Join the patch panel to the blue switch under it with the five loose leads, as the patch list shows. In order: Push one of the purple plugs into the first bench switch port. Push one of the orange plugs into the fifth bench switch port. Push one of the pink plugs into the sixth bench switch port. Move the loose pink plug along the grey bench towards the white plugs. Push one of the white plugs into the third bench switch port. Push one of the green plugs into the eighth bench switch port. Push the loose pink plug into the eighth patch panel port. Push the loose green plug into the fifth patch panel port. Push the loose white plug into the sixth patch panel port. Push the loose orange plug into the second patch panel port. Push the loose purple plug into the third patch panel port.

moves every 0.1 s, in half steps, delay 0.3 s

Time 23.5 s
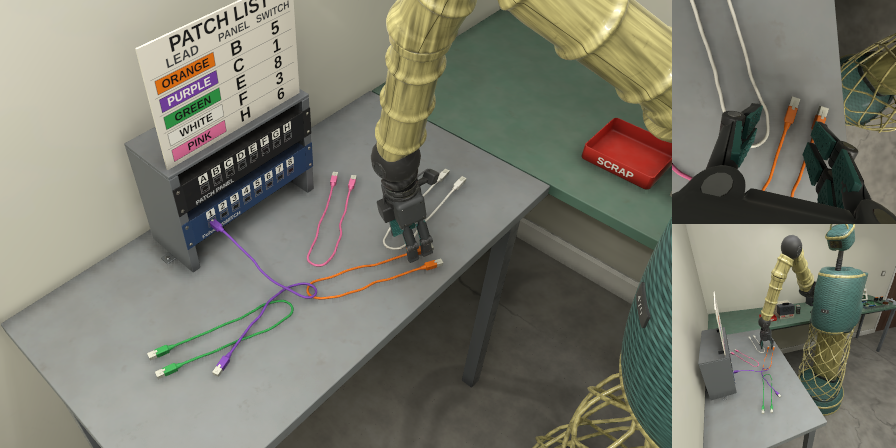C545 R532745484518598507536500407065e536576440

R475504481496502508460
R475504481498502507473
R484502489499502504500
hold
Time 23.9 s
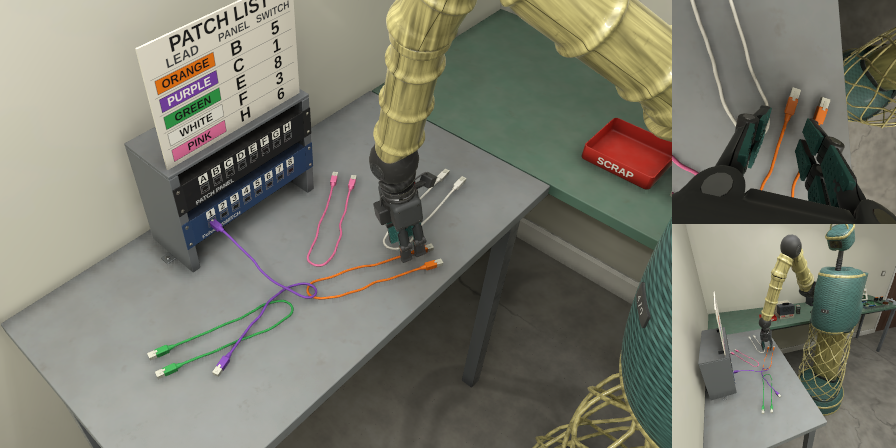C545 R529745482515599505535500407031e536575441

hold
hold
hold
hold
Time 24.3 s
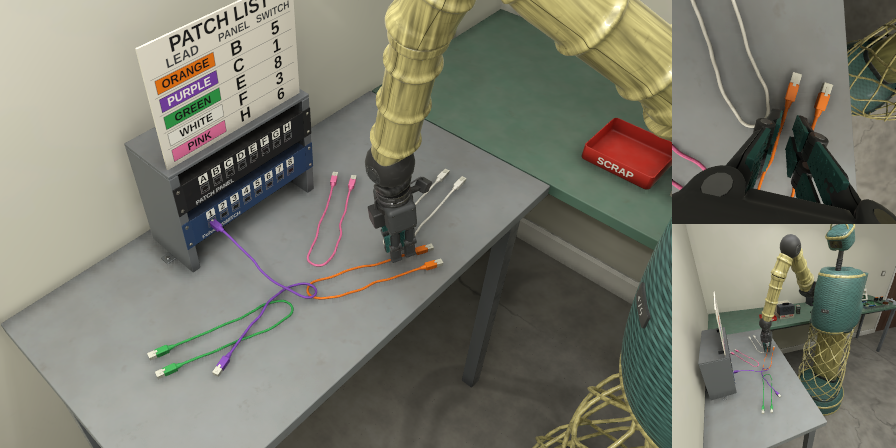C545 R526746480512599505534500406018e536575442

R500502500
R502506499
R502510499
R500512500
R500510500
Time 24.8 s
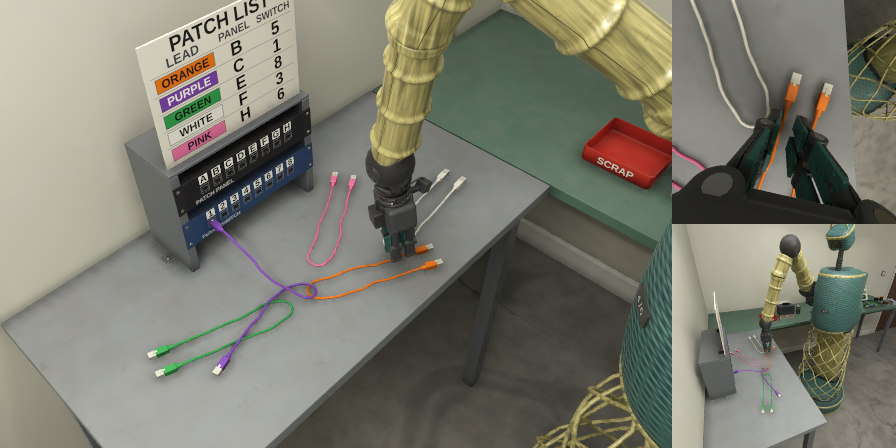C545 R526746480512599505534500406018e536575443

R500510500
R500510500
R500510500
R499510498
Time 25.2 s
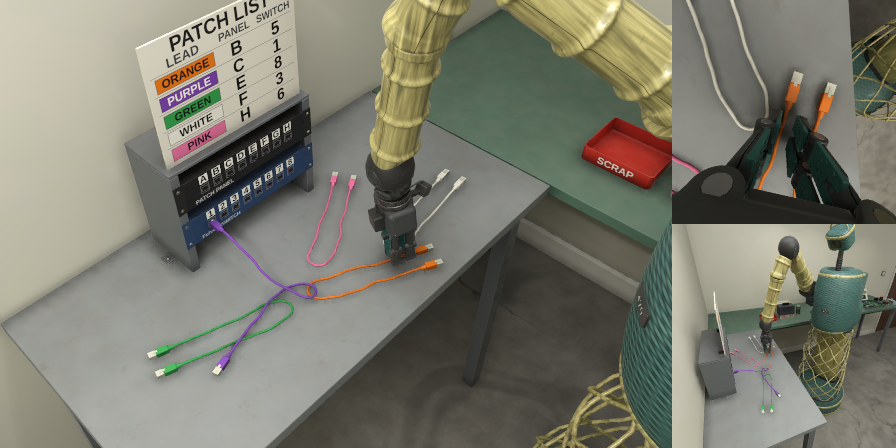C545 R526748480512599504534500406018e535577444

R499510498
R500500500
hold
R500500500
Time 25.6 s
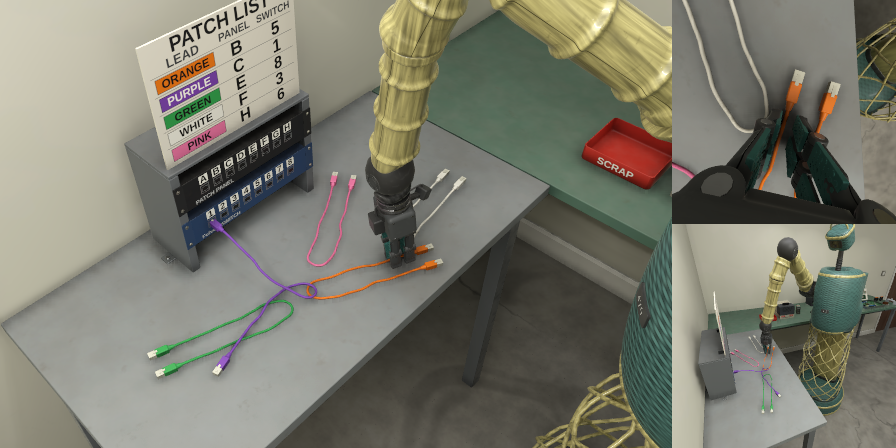C545 R526750480512599505534500406018e534579445

hold
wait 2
R499498503500500500524
R499496504
R508496506
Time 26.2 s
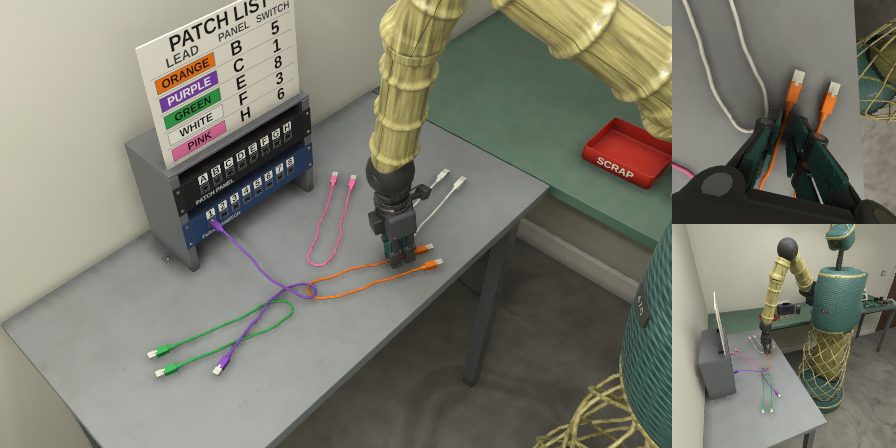C545 R526750480512599505534500406018e534579445

R517498507
R523498507500500500489
R523500507500500500484
R515502506
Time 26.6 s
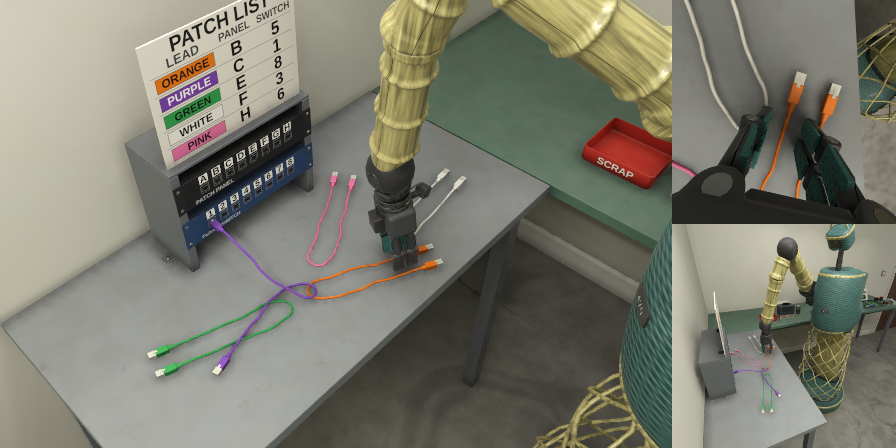C545 R526750481512599505534500406042e534578446

R507504502
hold
R501502497500500500474
hold
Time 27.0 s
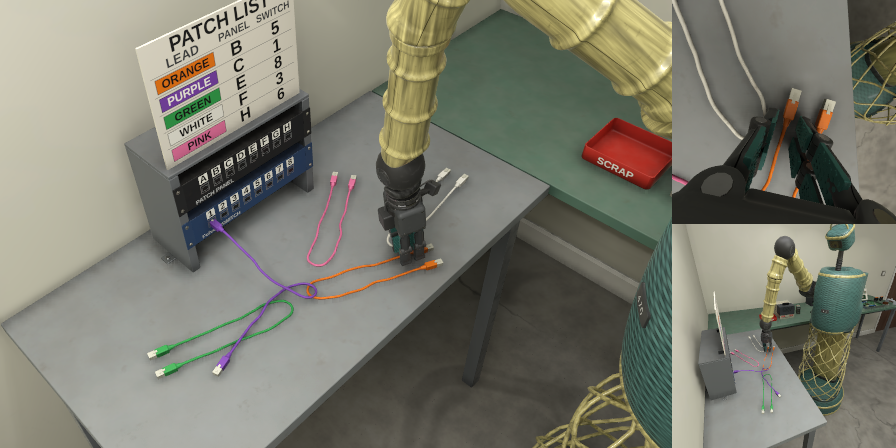C545 R531750483512599504534500406026e535577450

R500500500
hold
hold
R500500500
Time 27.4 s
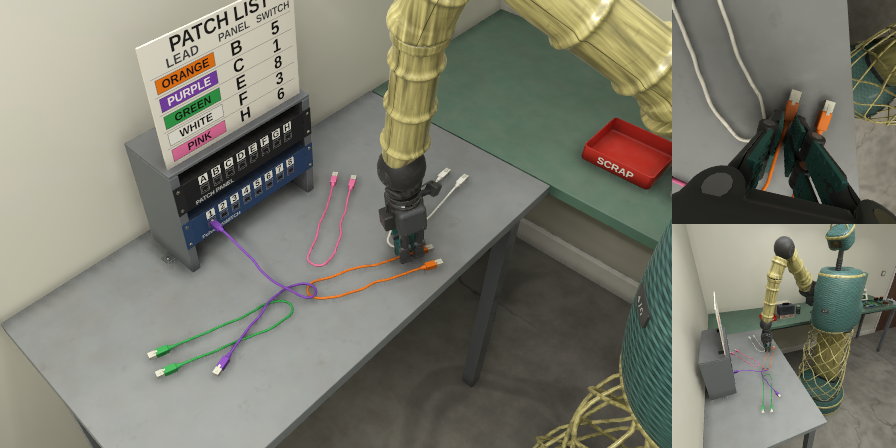C545 R531750483512599504534500406013e535577451

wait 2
R500488500
R498476501
R493460498500492500500
R486450496500482500500
R483446493500468500500
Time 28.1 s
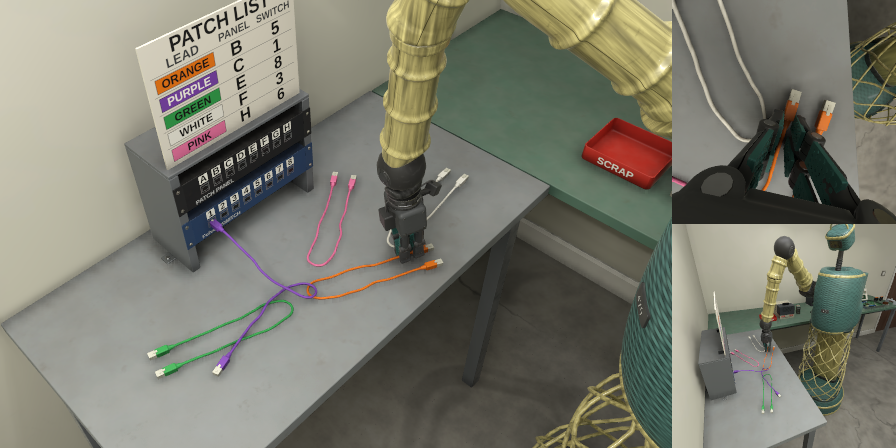C545 R531750483512599504534500406012e536577450

R484450490500452500500
R485456492500442500500
R486462496500438500500
R487468500500436500500
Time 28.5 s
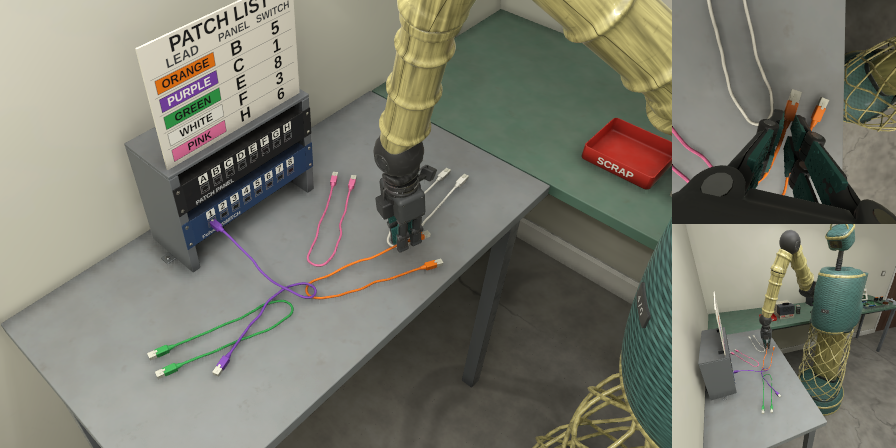C545 R528740482511599506547500412012e541569444

R487472504500434500500
R486474509500434500500
R485476513500436500500
R487478517500436500500
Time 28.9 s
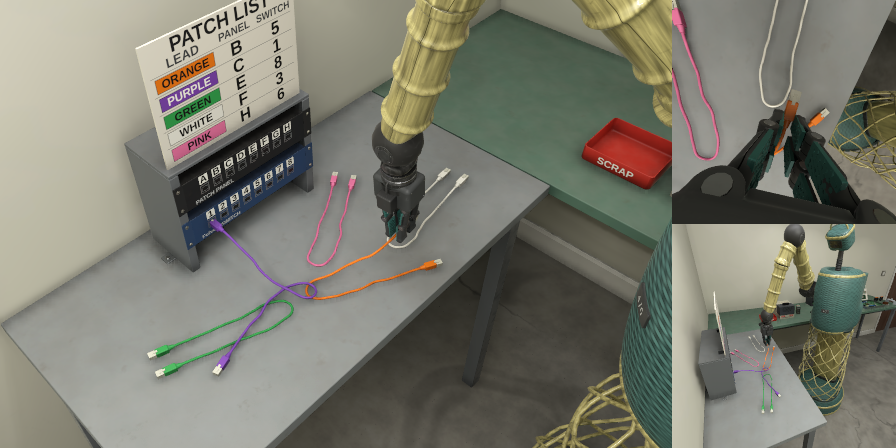C545 R525731481507599511581500442012e548562442

R485480520500436500500
R484482522498436501500
R485482526500436500500
R484484528501436502500
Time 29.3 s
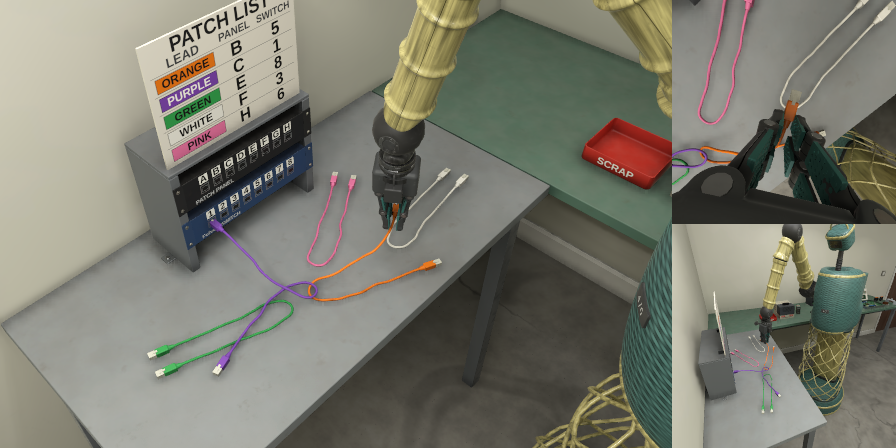C545 R522726484502599513599500488012e553556448

R480484530501436502500
R468482536500436500500e534494584
R452480539500440500500e531500587
R423478529500462500500
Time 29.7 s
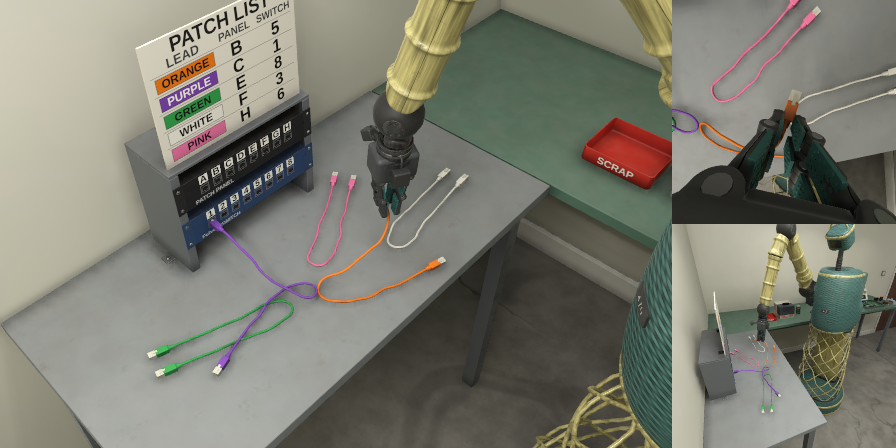C545 R519722490495599512593500536012e559553460

R398476510501486502500
R387482478
R392494453
R395508450501500502500
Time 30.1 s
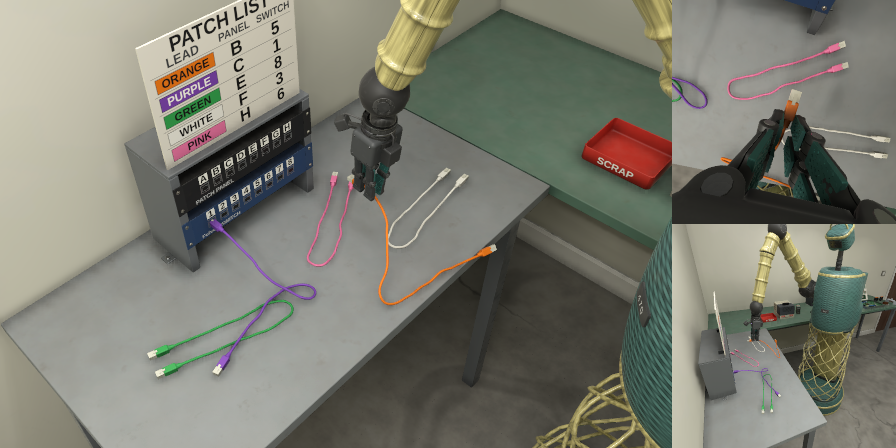C545 R508718497491599509571500570012e565553476

R396520460
R413538493
R434548522
R454542534
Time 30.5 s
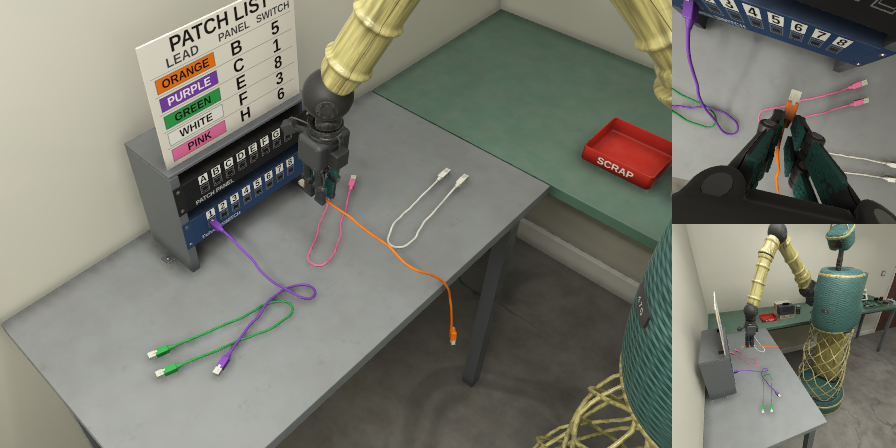C545 R484716490491599510570500571012e555559471

R470528531
R487514517
hold
hold
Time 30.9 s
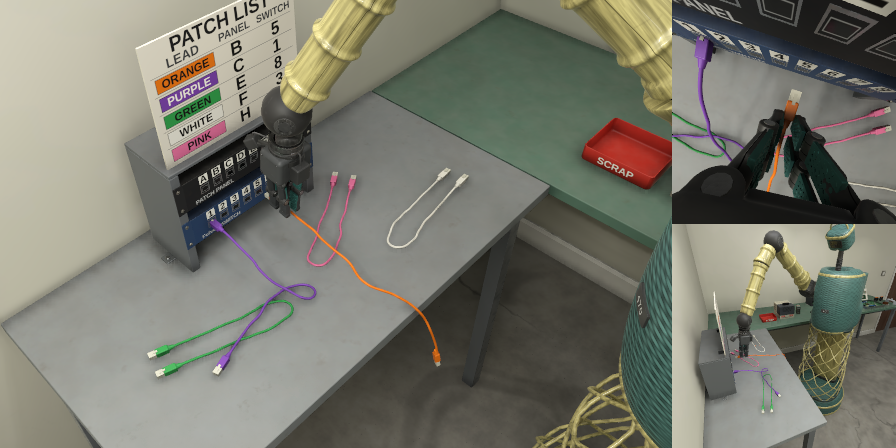C545 R469724492491599509570500571012e545571473

hold
R500500500
R500500500499500498500
hold
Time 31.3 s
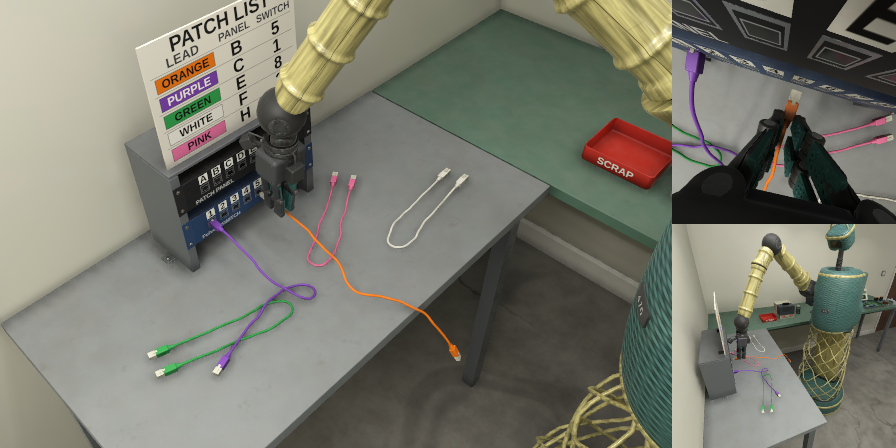C545 R467726494490599509570501571012e543573474

hold
hold
hold
hold
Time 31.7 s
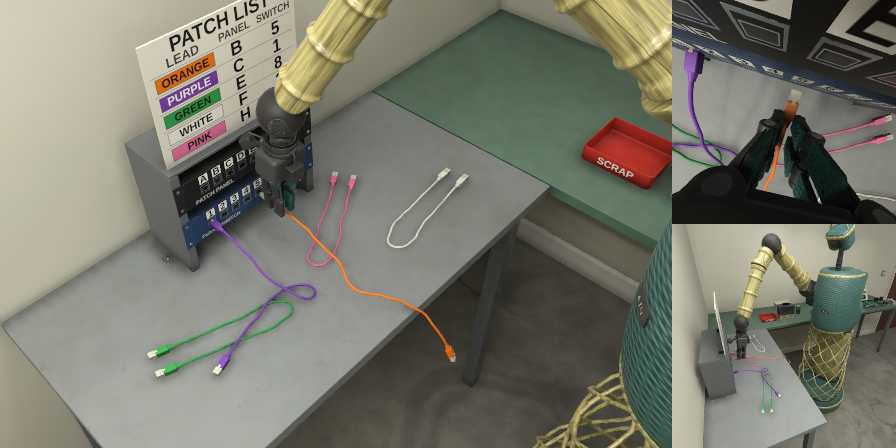C545 R467726495491599509570500571012e543573475

hold
hold
hold
hold
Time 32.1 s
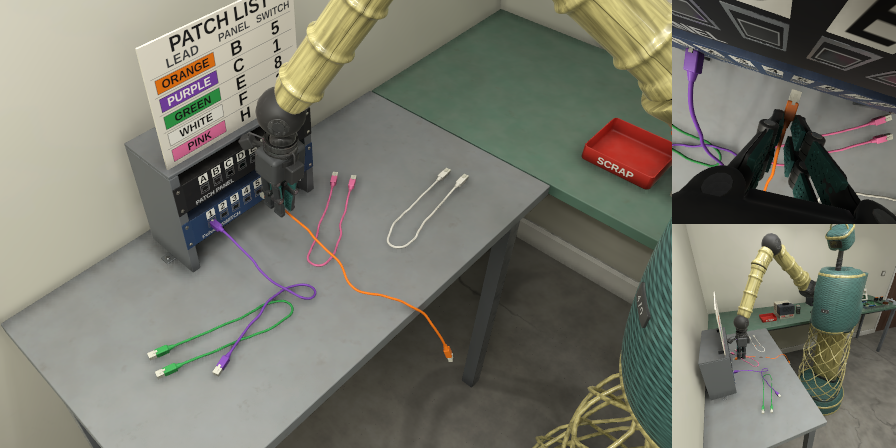C545 R467726495491599509570500571012e543573475

R495502504503500503500
R492506507506498506500
R490504508
R490500508
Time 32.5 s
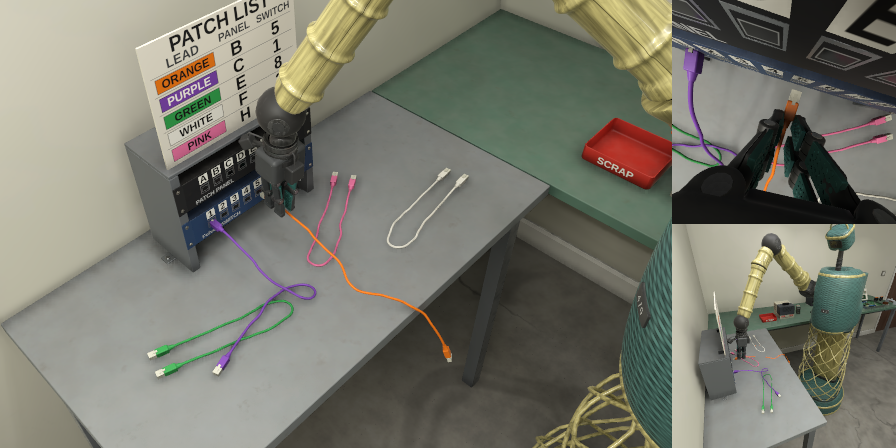C545 R467726495491599509570500571012e543573475

R490498509
R491500511
R487498511e501508515
R485498513
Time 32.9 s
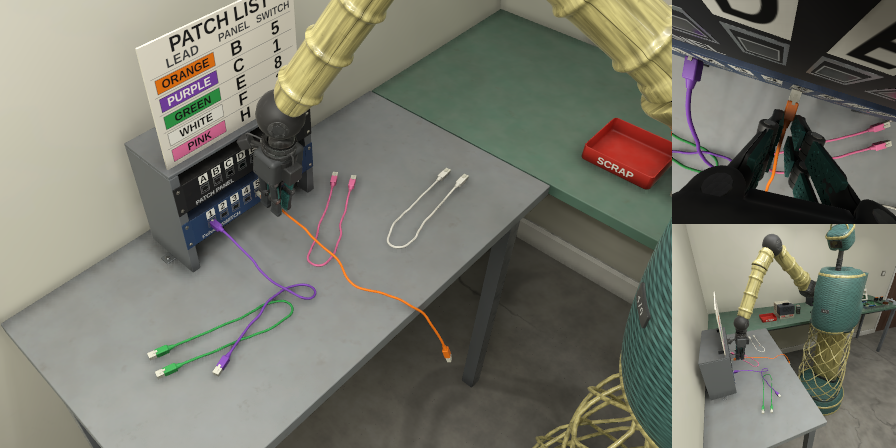C545 R465727496488599512569500572012e542574473

R482500516
R480502517
R485502513
hold
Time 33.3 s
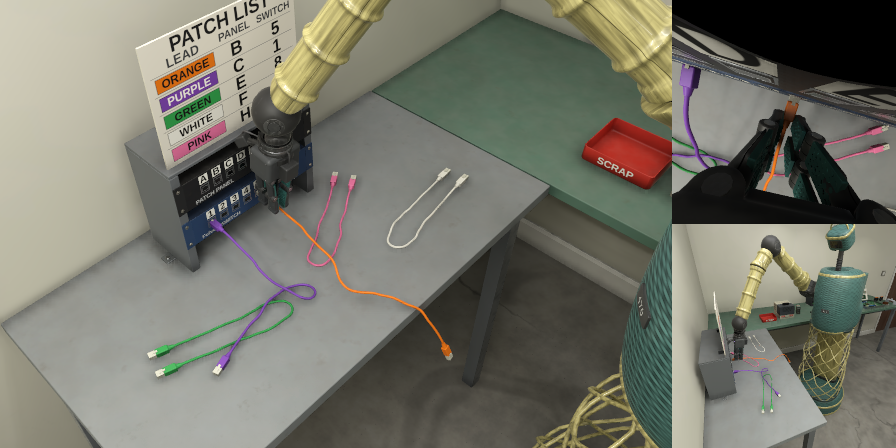C545 R463727498489599511570500572013e542576476

hold
hold
hold
hold
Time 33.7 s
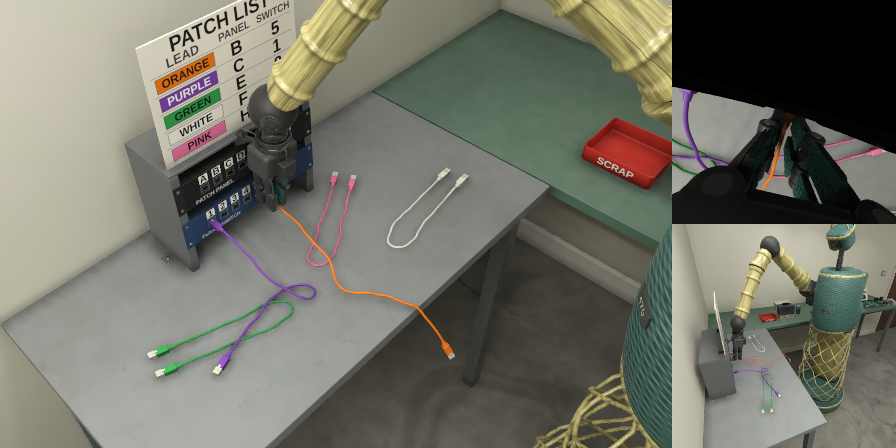C545 R462727499489599511569500572012e542577477

hold
hold
hold
hold
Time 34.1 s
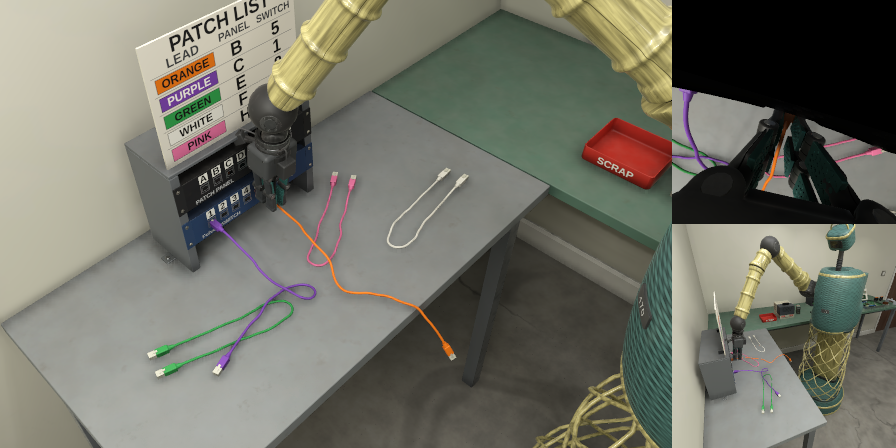C545 R462727499489599511569500572012e542577477

R492504507503500503510
R495504504
R498504501
R504496494
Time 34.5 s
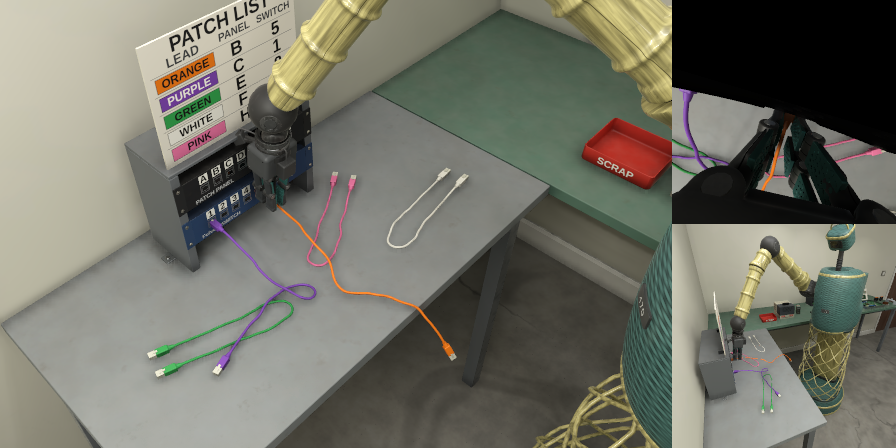C545 R462727499489599511569500572012e542577477

R510476491
R516460484500500500505
R533450466500502500500
R555450455500506500523
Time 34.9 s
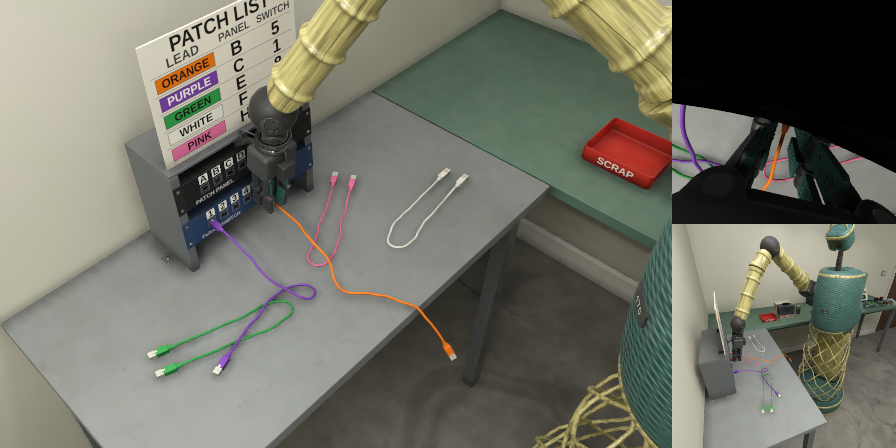C545 R462727499488599512569500572023e542576476

R577456466499520498500
R594470492499536498526
R594488528497546499500
R583504555499552496500
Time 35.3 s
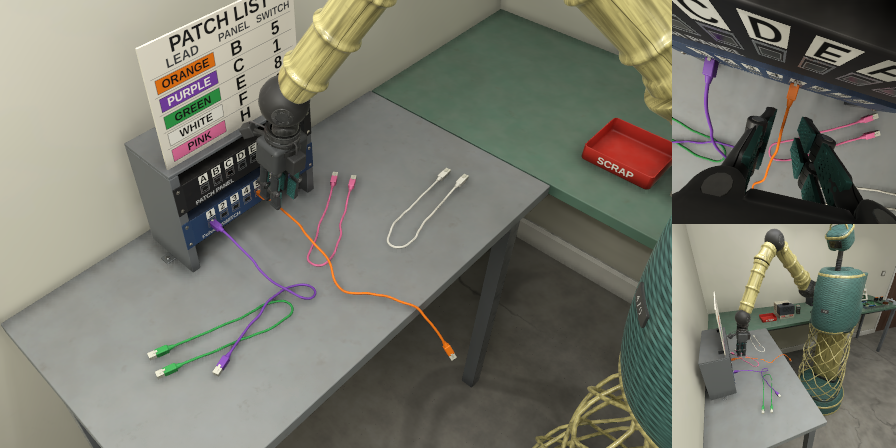C545 R469718493488599512571500571039e548566469

R568518572499556496500
R554530581501556497500e485516518
R541538586504556499500e473530521
R531546589504556499500e461542517
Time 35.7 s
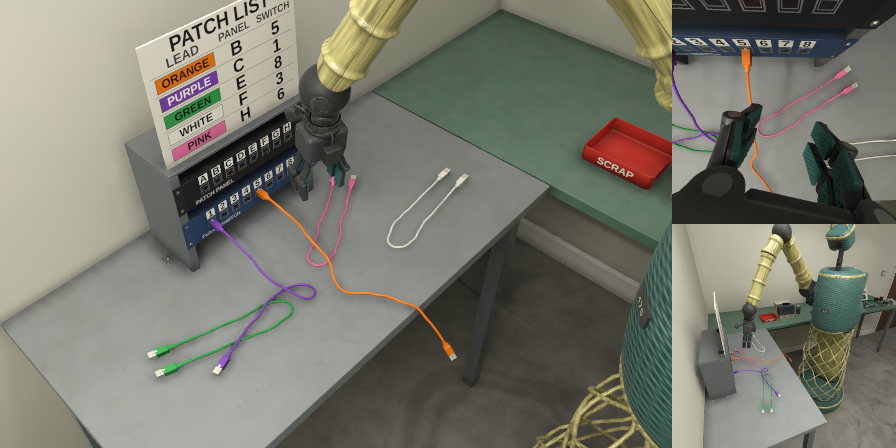C545 R488714497493599514589500545065e555558463

R525560582504550501500
R519570576504544501500
R515576558504530501500
R509574541503514501500
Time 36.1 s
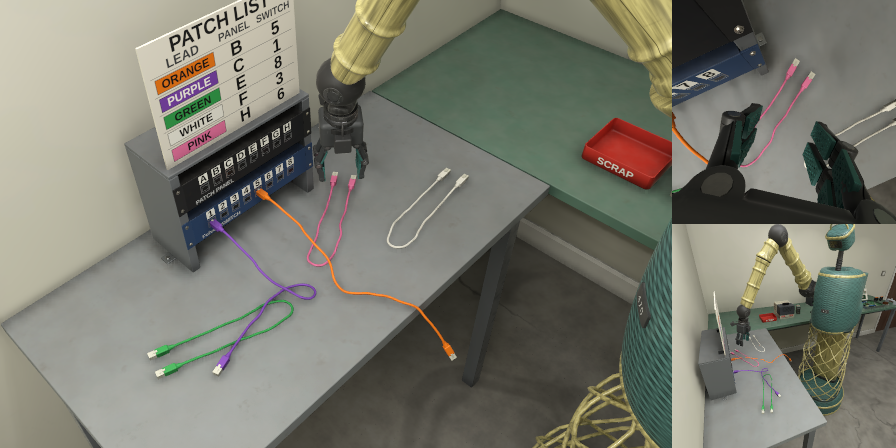C545 R498722516500599517600499504065e550564468

R507562527
R506546517502502499500
R503524508
hold
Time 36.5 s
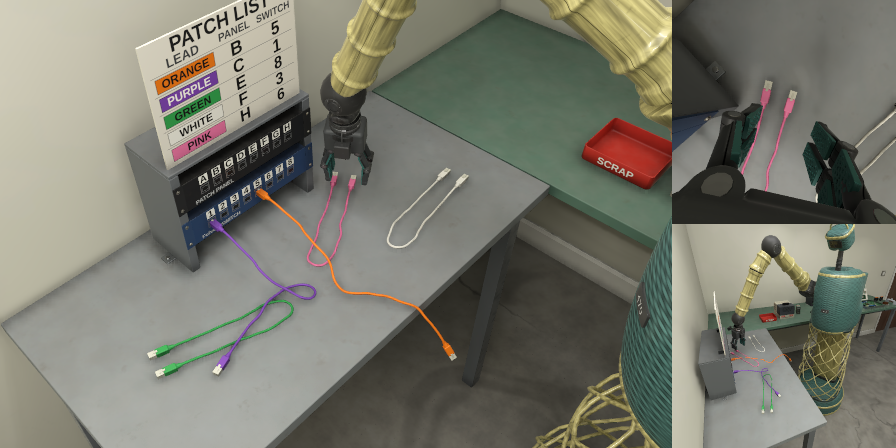C545 R501738529503598518598500480065e540577475

hold
hold
hold
hold
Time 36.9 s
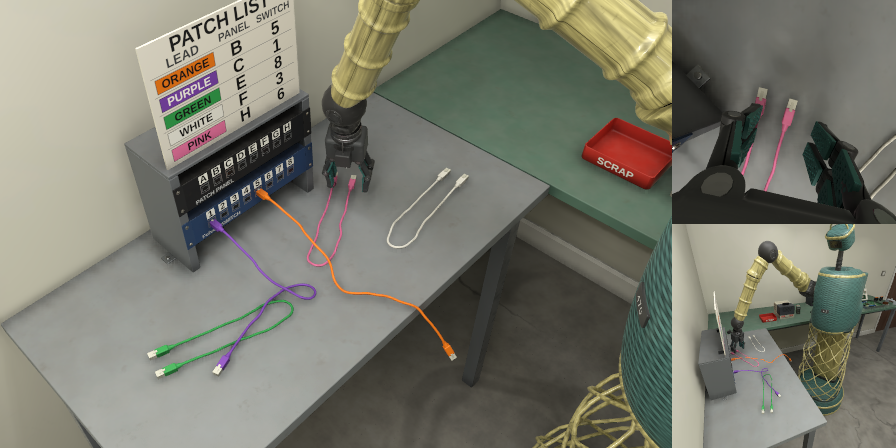C545 R501744532504598519598500479065e537583477

R501500497498500501460
R502502493494500502460
R501506491492502503460
R499506492492502501500
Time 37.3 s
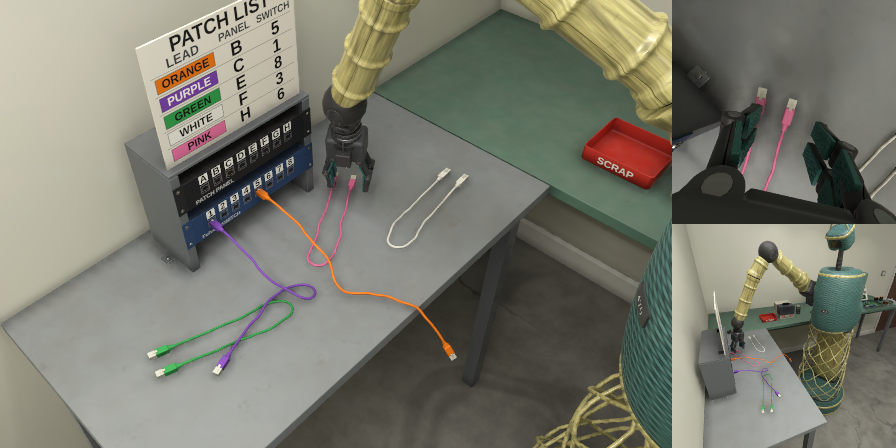C545 R502744532504598519598500480065e537583477

R497506492494500500500
R499508496
R501510497
R501510497
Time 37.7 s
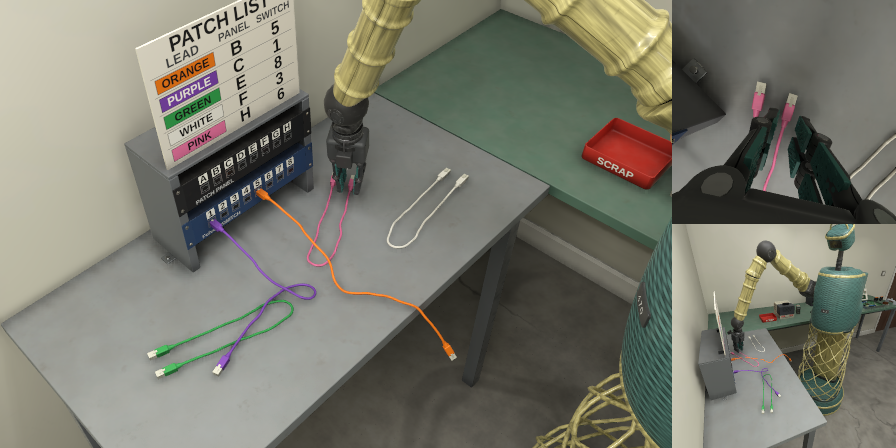C545 R502745530503599514598500479024e539582482

R500510500
R500510500
R502510499
R502510499
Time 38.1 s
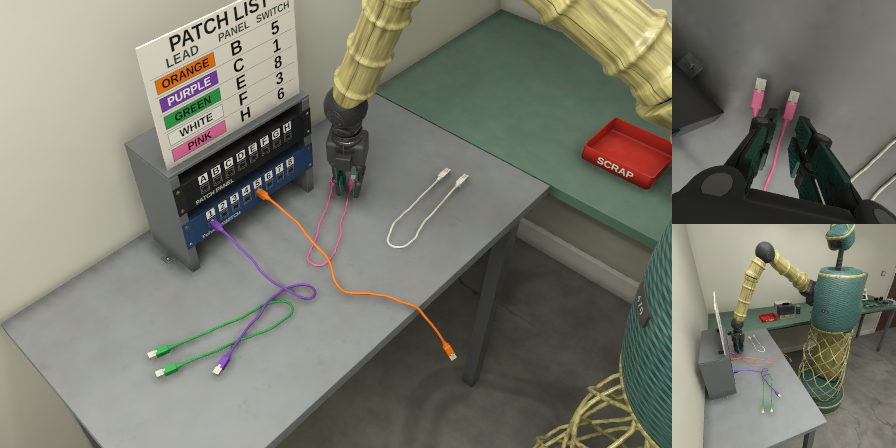C545 R502748530503599513598500479024e539584483

R499510498
R499510498
R500500500
hold
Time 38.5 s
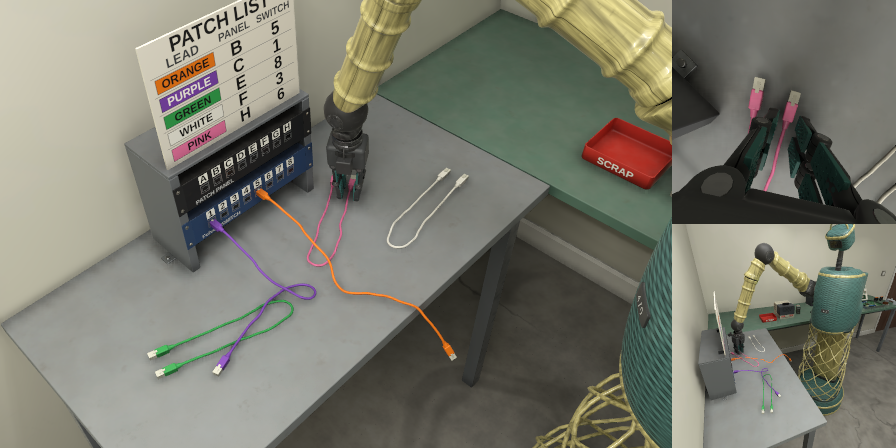C545 R502750530503599513598500479024e538586484

R500500500
hold
hold
hold
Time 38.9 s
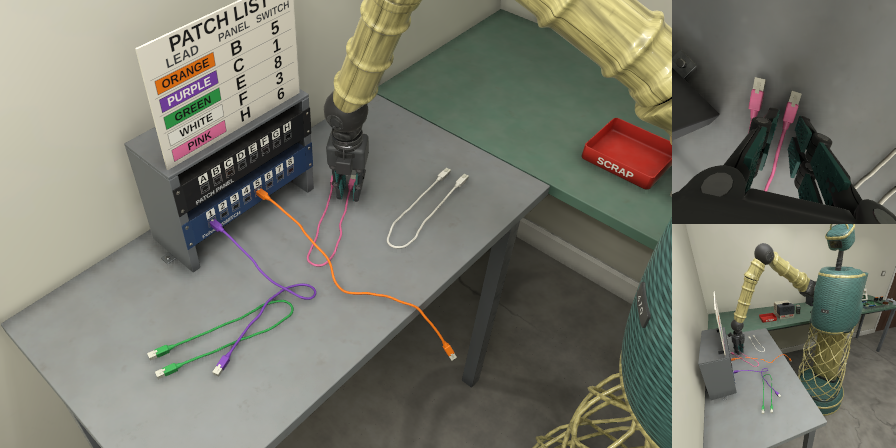C545 R502750530503599513598500479024e538586484

R499500498500500500476
hold
hold
hold
hold
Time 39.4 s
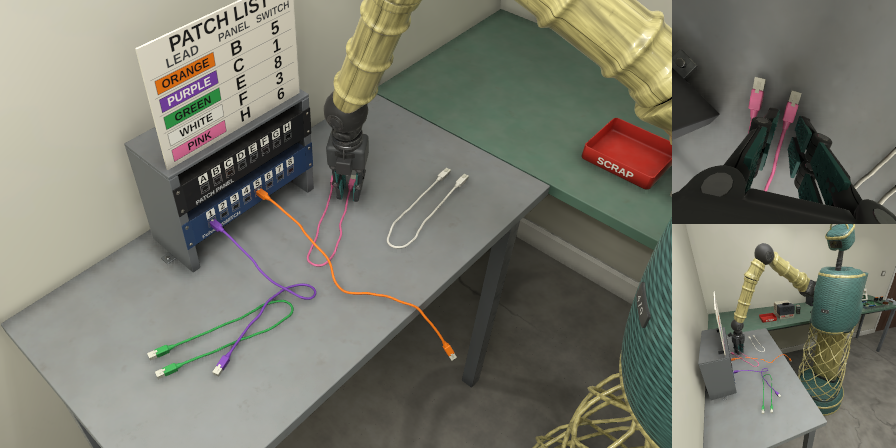C545 R502750530503599513598500479024e538586484

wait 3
R502486499
R502474499
R508460493500498500500
R518450486500494500500
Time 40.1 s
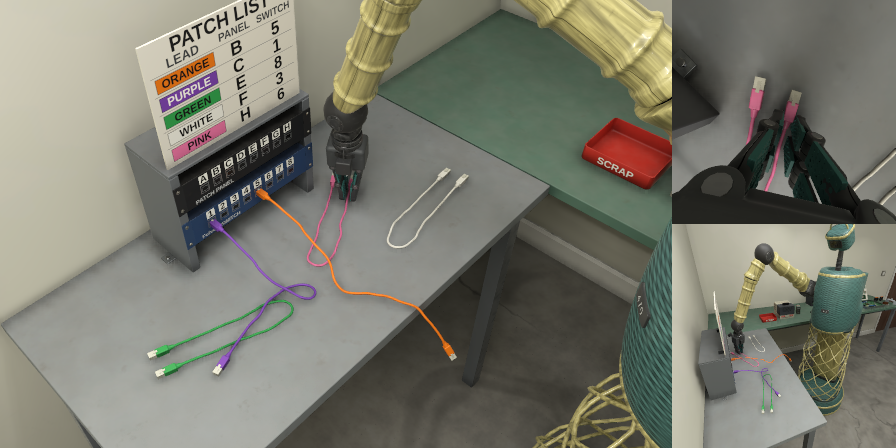C545 R502750530503599513598500479012e538586484

R529434480500480500500
R541426476500466500500
R546420472500454500500
R542420469500446500500
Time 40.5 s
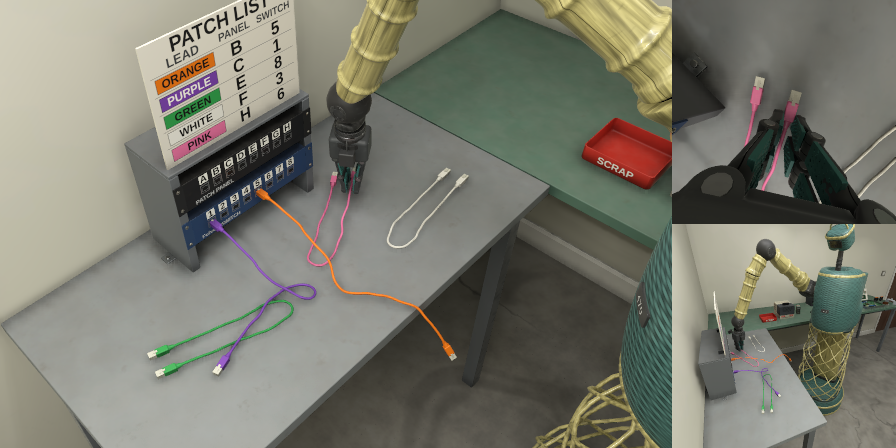C545 R503742528502599513598500481012e542579482

R536420461499442498500
R527424455499442498500
R523428448499440498500
R524436439500442500500
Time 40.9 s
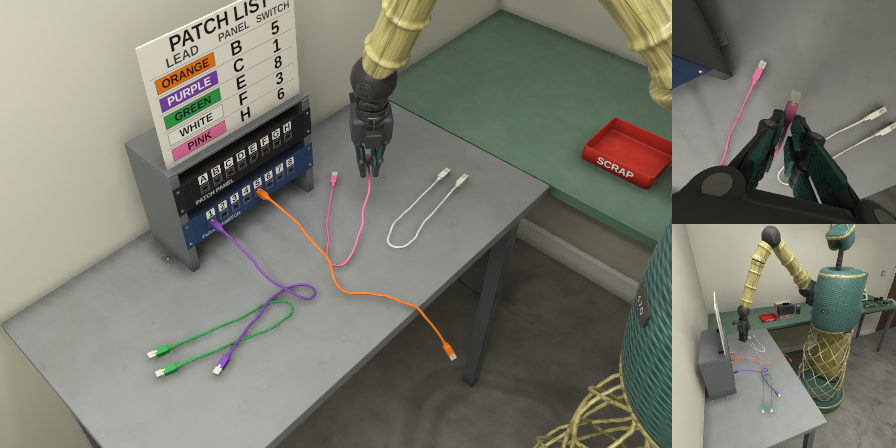C545 R513725523497599513599501514012e557561481

R537450427500448500500
R546466417499458498500e563458486
R538484410497474499500e534472470
R515498413e501484451
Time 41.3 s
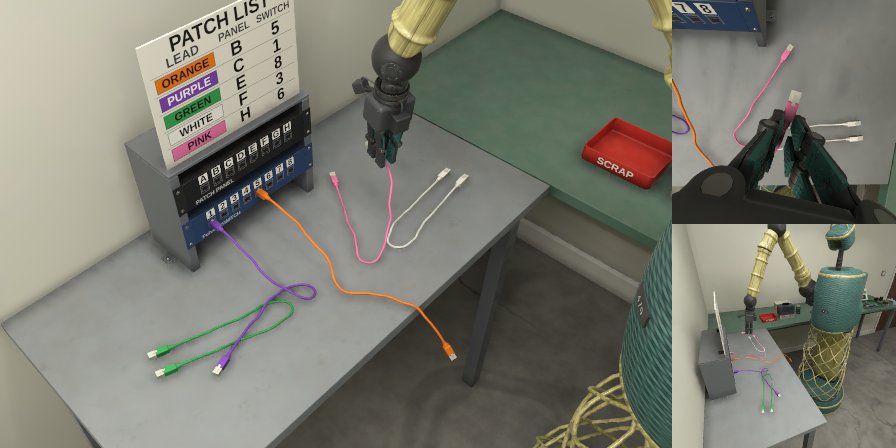C545 R519710512492599511583500555012e574547479

R462508437e467506463
R411512466e447526486
R386516491e440538503
R383516503e440542509
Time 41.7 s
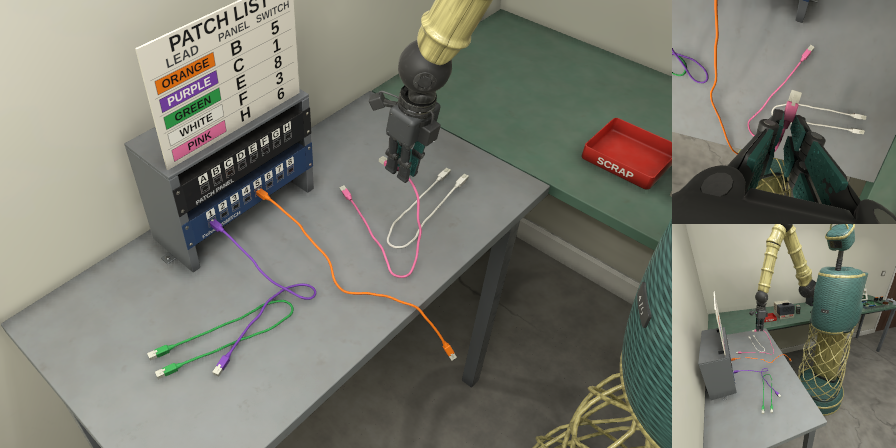C545 R526705493490599509570500571012e582541471

R386516506501500502500e439546514
R389520509
R392534517
R401548526
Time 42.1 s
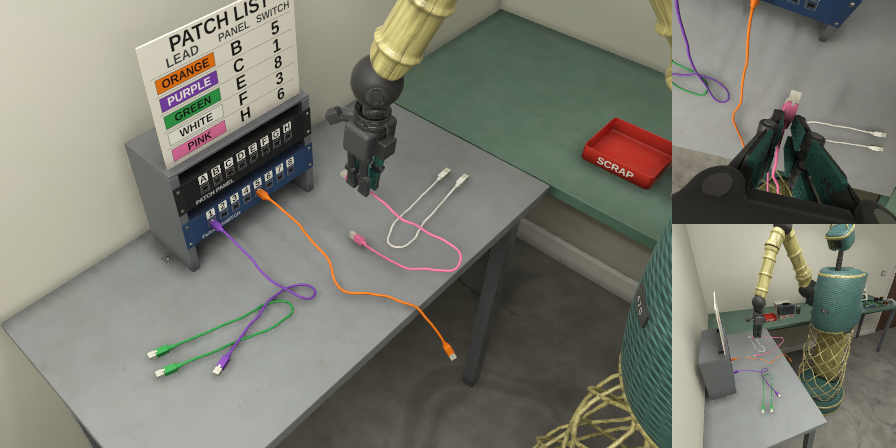C545 R505708489492599509570499571012e569548469

R423558534
R447560538
R465548535
R475532527
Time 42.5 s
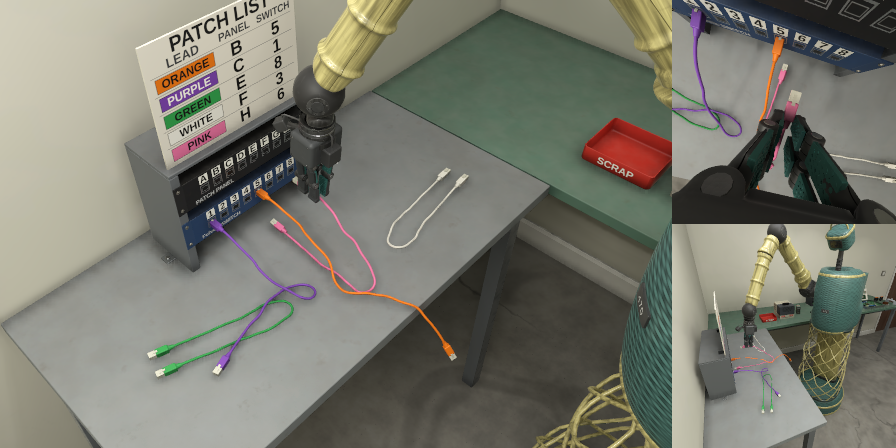C545 R482715492492599509570499571012e555560473

R486516515
hold
hold
hold
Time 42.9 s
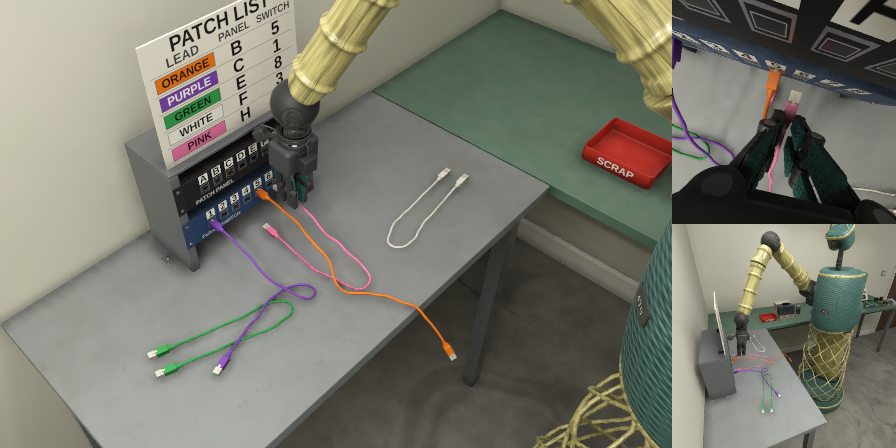C545 R472726499491599509570500571012e546571478

hold
hold
R497502503501500504500
R494504508504500507500
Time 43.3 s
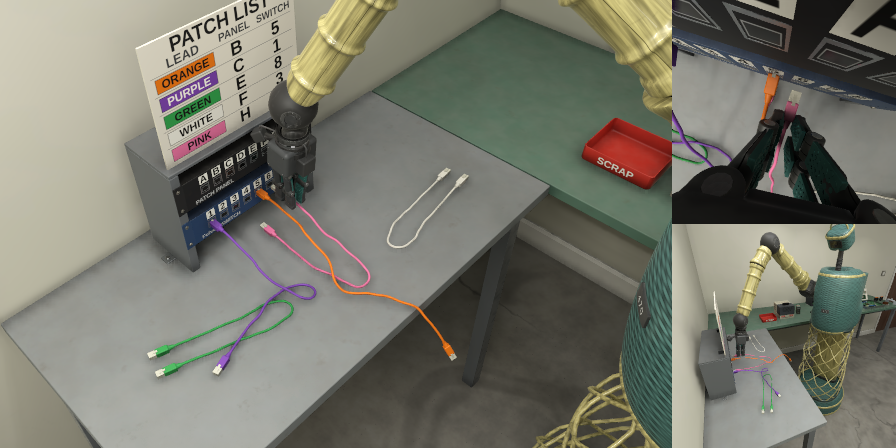C545 R472726500491599509570500571012e546572478

R492504509
R490502508
R490500509
R492500509
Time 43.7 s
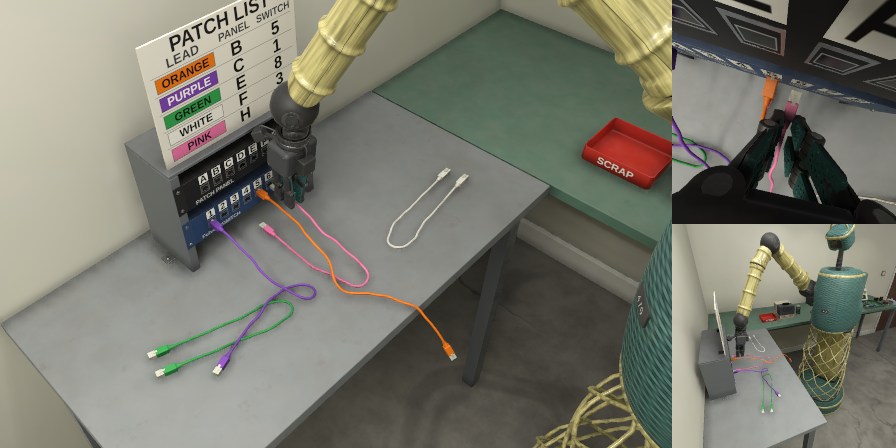C545 R471727501488599511570501571012e545572478

R494500506
hold
R497500503
hold
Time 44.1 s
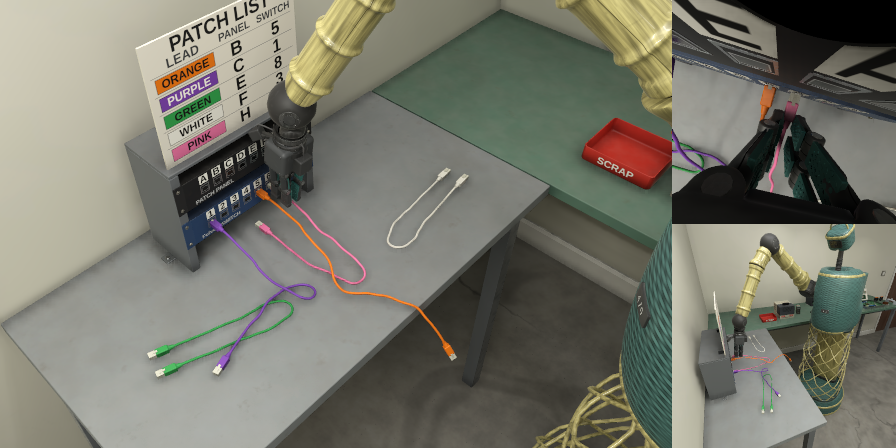C545 R469727502488599511570501572012e545573479

hold
R487500513
R478500522
R479500520
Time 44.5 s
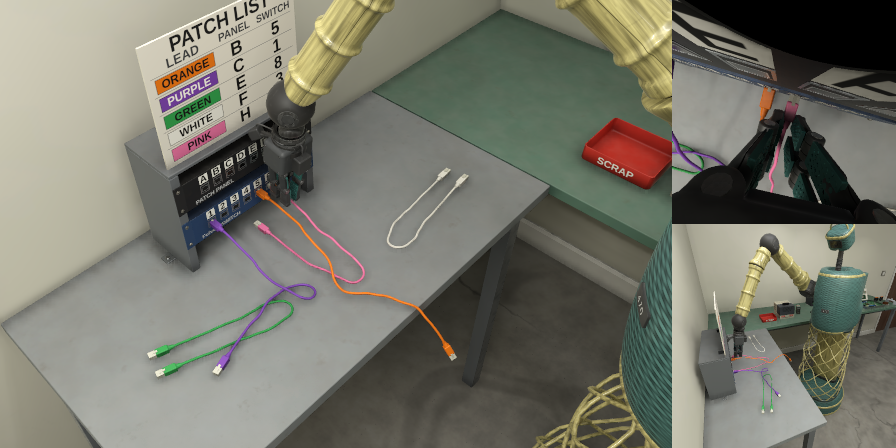C545 R469727503488599511570501572012e545574479

hold
hold
hold
hold
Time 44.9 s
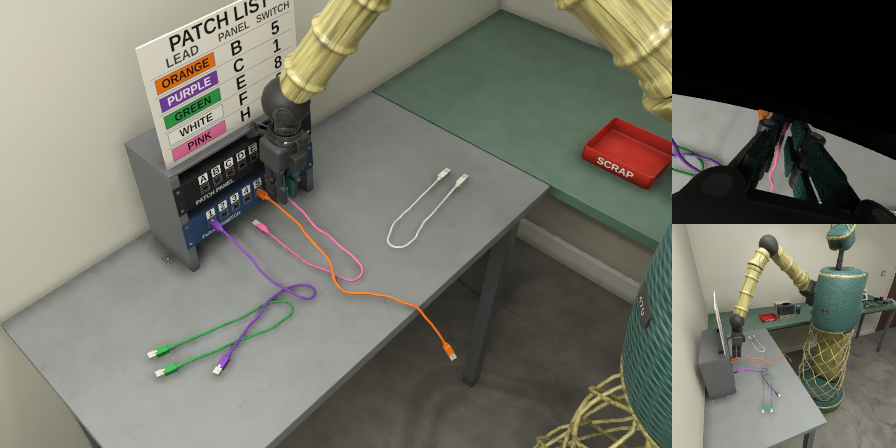C545 R467727504489599510570500571013e544575481

R492502509503500503510
R495502504
R500502500
R504496494
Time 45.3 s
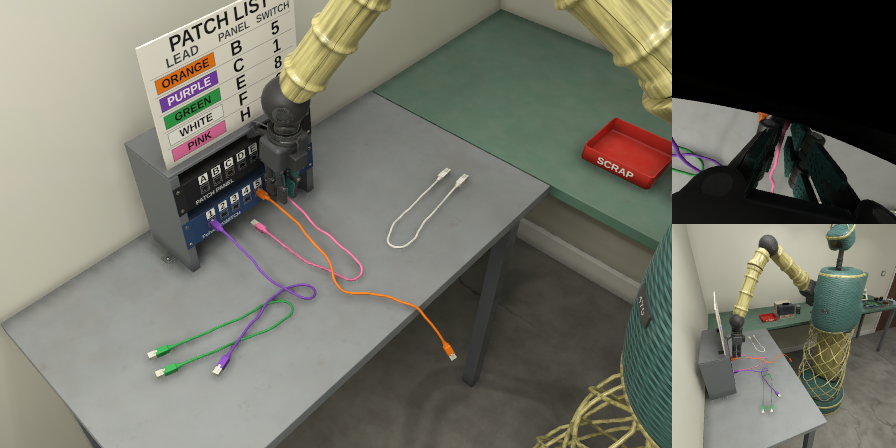C545 R467727504489599510570500572013e544575481

R508480491
R511468488
R525462475
R539462458499498498500
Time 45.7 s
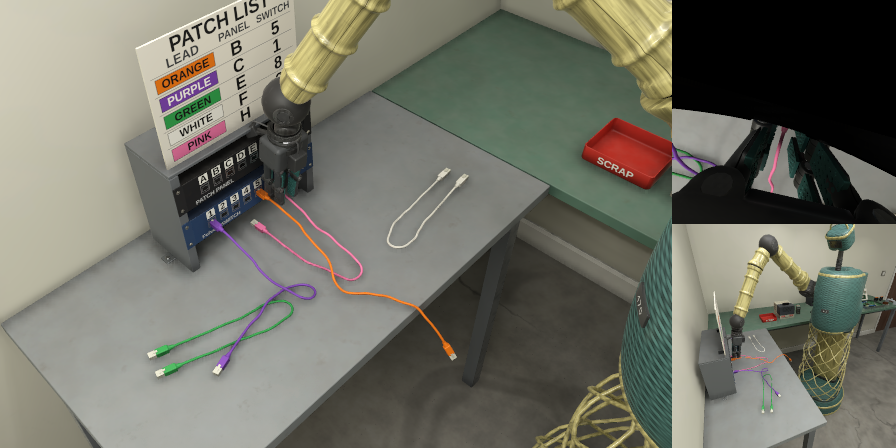C545 R467727505488599511570500571023e544575480

R538470437496494495500
R527484422491490490500e518480498
R508500415487486487500e503500508
R491516416487486485500e484520508
